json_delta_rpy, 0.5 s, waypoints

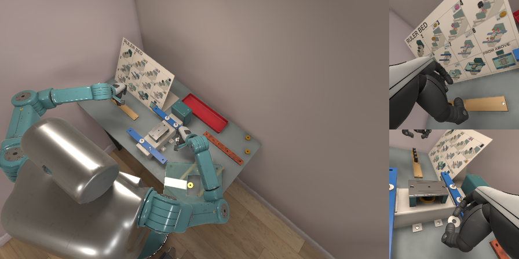R 428 -155 108, -15 33 -93, 92 40 0, 9, tips 18 29 107, 18 63 109, 6 45 62. L 541 185 151, 0 0 -100, -99 -11 0, 21, tips 17 -22 106, 17 -72 107, 6 -43 74. Base. Camera 19 -303 1120, 44 7 -90, 30 -95 7

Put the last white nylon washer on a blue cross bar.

{"right": {"position": {"x": -59.5, "y": 87.3, "z": 7.9}, "rotation": {"roll": -0.4, "pitch": -0.2, "yaw": 30.1}, "grip": 0.00, "thumb": {"thumb_x": -0.5, "thumb_y": 3.7, "thumb_z": -2.8}, "index": {"index_x": 1.0, "index_y": -6.0, "index_z": -3.0}, "middle": {"middle_x": 0.0, "middle_y": 0.0, "middle_z": -0.1}}, "left": {"position": {"x": 0.1, "y": -0.1, "z": -0.1}, "thumb": {"thumb_x": 0.3, "thumb_y": 0.1, "thumb_z": 0.0}, "index": {"index_x": -0.2, "index_y": -0.5, "index_z": -0.2}, "middle": {"middle_x": 0.0, "middle_y": -0.1, "middle_z": -0.4}}, "base": {"forward": -0.1, "left": 0.1, "turn_left": 0.0}}
